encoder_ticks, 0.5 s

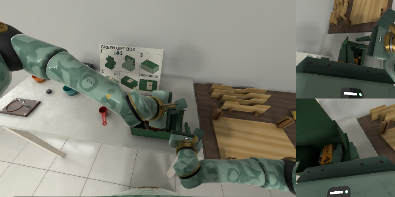R joints 32 38 -88 128 3 -122 138, 378 -153 995, 92 -15 -36, -19 -98 -6, 24. L joints 103 14 -115 124 43 -55 48, 376 -101 1113, 43 -64 -64, -77 10 -63, 2. Torso joints 441. Base. Head 0 49. Camera 114 0 1476, 66 0 -75, 0 -100 0
2412,2476,1042,3506,2086,661,3616,24,3221,2204,743,3462,2532,1423,2589,2,441,0,0,2048,2049,2602

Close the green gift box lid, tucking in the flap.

2764,2794,797,3581,2043,1291,3269,17,3186,2204,740,3483,2473,1350,2618,3,441,0,0,2048,2049,2602
